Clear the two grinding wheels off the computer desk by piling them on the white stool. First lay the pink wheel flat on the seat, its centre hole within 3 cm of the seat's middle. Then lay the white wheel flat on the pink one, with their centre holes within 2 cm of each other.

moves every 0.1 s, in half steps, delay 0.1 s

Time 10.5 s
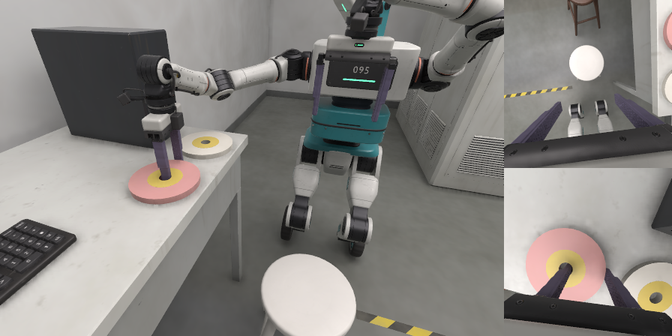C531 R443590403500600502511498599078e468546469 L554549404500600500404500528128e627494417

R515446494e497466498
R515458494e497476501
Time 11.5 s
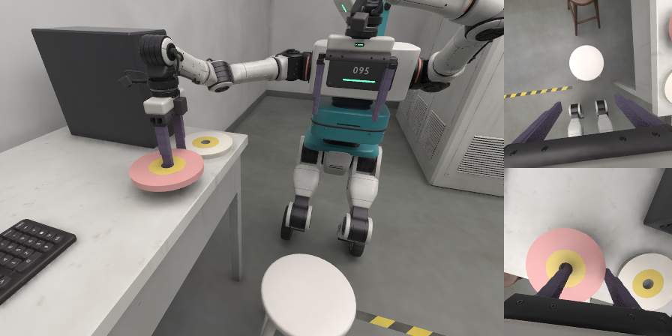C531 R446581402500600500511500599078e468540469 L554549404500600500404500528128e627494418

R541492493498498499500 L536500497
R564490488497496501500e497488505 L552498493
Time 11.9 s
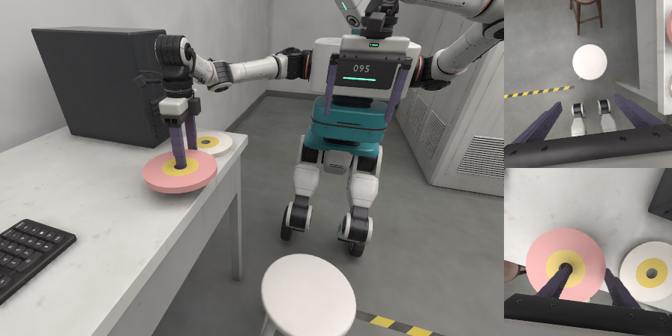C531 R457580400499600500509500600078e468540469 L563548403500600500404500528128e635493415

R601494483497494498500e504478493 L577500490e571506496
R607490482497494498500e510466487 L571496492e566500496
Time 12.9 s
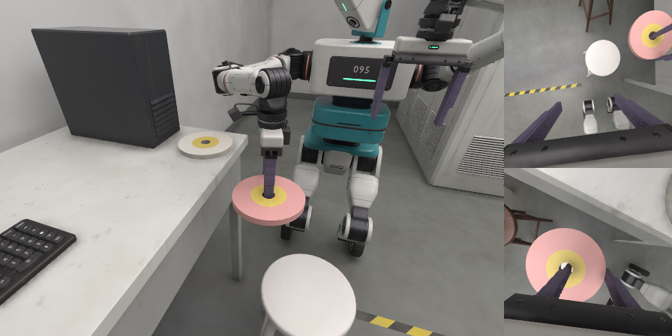C531 R510596390500600500499500600078e477540458 L589549400500600500404500528128e662495414

R552588493498496499500
R549588491
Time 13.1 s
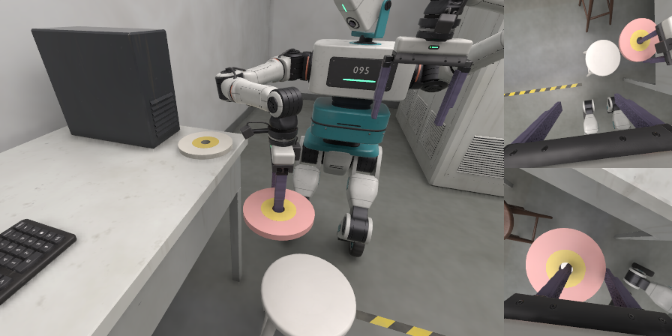C531 R518609389500600501497499600078e481546454 L589549400500600500404500528128e662495415

R549588491496498500500
R549588491496498500500
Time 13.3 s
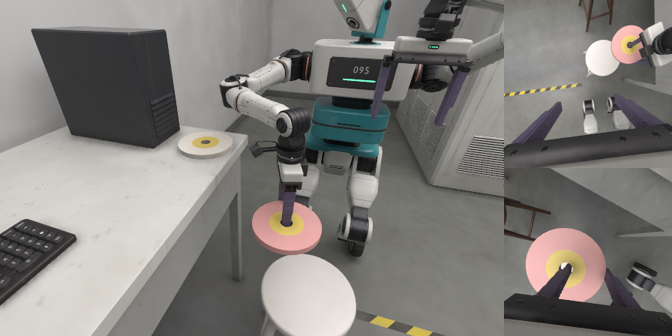C531 R523620388500600501497499600078e485551452 L589549400500600500404500528128e661495415

R549588491496496500500
R547590490496496500500
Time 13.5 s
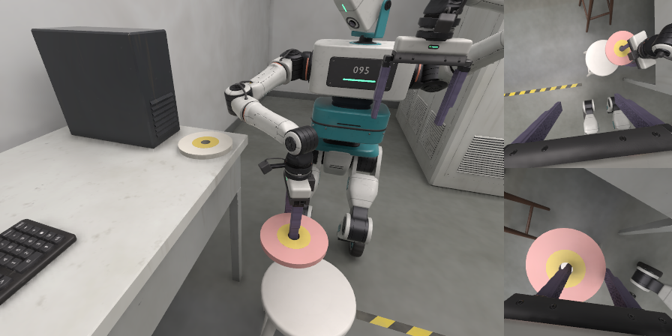C531 R529631387500600501496499600078e489556450 L589549400500600500404500528128e661495415

R547590490
R542586491496498500500
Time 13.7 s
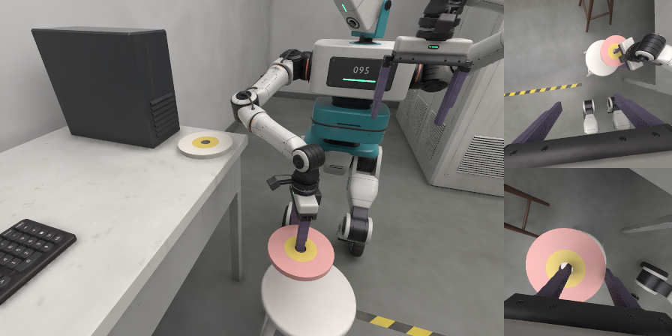C531 R534641386500600501495499600078e494561448 L589549400500600500404500528128e661495415

R536582493496496500500
R529576493
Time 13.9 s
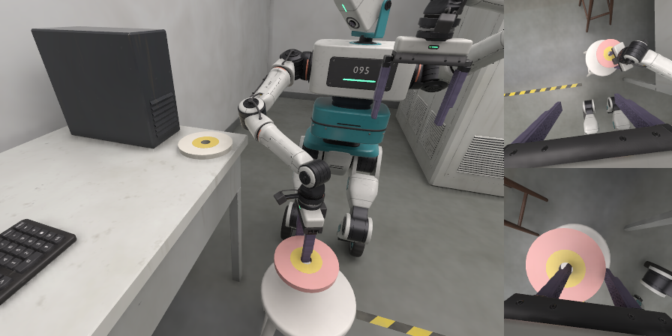C531 R537649386500600501494499600078e497564448 L589549400500600500404500528128e661495415

R522568494
R512556495
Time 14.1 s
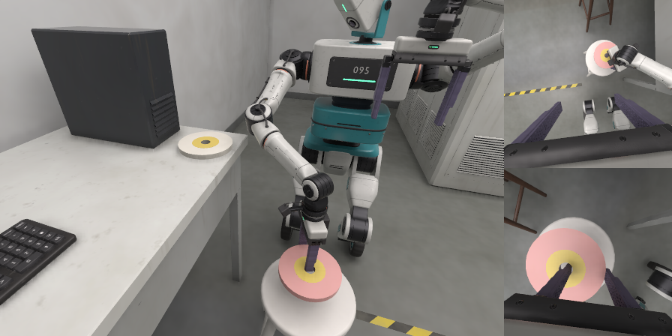C531 R540658385500600501493499600078e503568447 L589549400500600500404500528128e661495415

R505544496
R500530496
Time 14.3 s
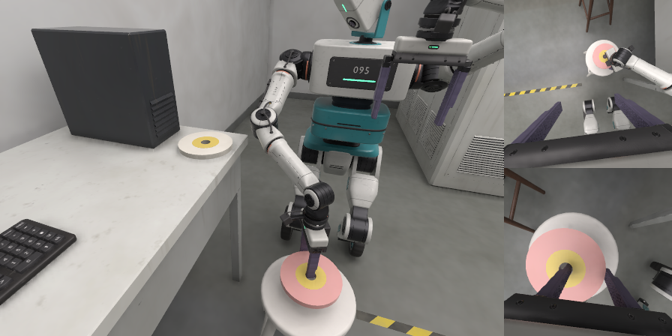C531 R542666385500600500493500600078e508572447 L589549400500600500404500528128e661495415

R501520498
R499508497
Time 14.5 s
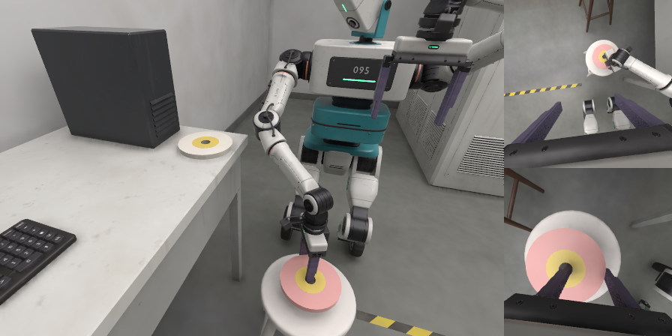C531 R542669385500600500493500600078e509574447 L589549400500600500404500528128e661495415

hold
hold
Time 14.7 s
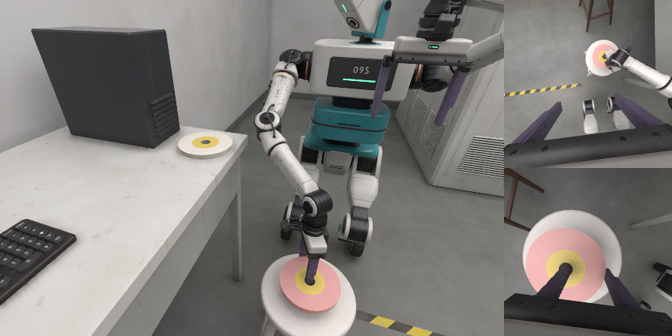C531 R542669385500600500493500600078e510574447 L589549400500600500404500528128e661495415

R501494498
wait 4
R500494496
hold
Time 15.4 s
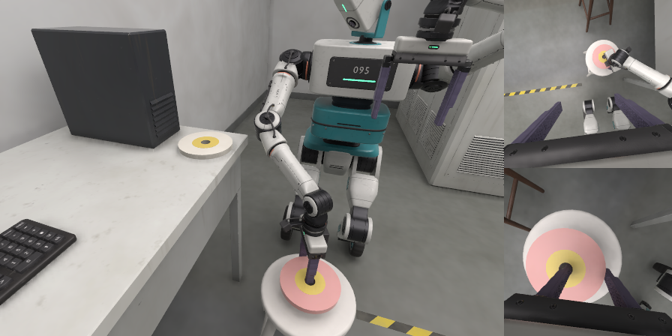C531 R542669385500600500493500600078e510574447 L589549400500600500404500528128e661495415

hold
hold
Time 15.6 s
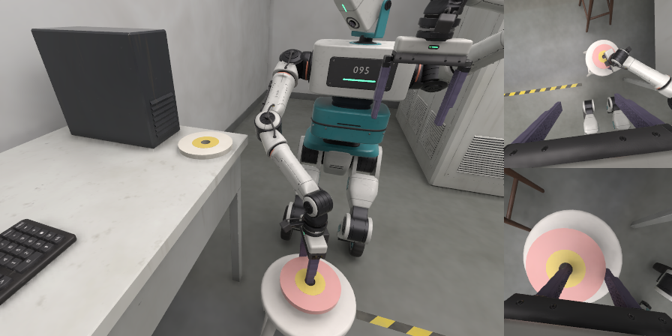C531 R542669385500600500493500600078e510574447 L589549400500600500404500528128e661495415

R501506498
R500518500
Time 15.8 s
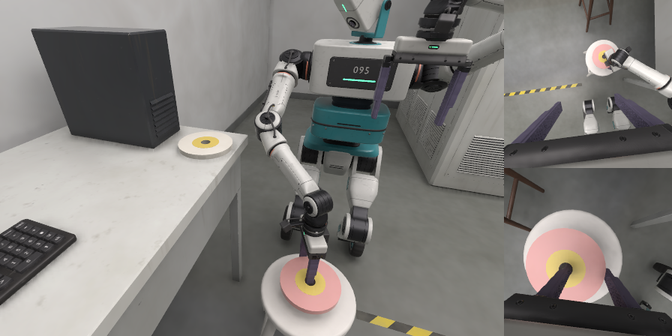C531 R542670385500600500493500600078e511574447 L589549400500600500404500528128e661495415

R502526501
R500528500
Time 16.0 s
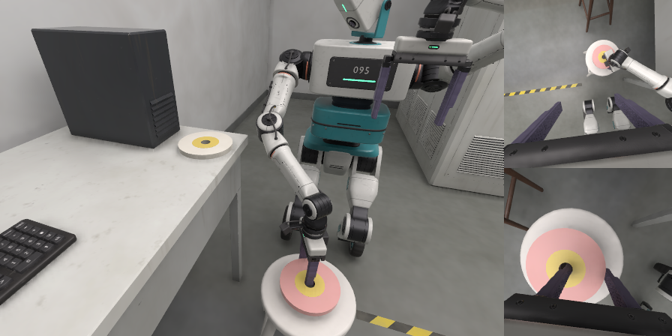C531 R542673385500600500493500600078e511575447 L589549400500600500404500528128e661495415

R501524498
R499520497
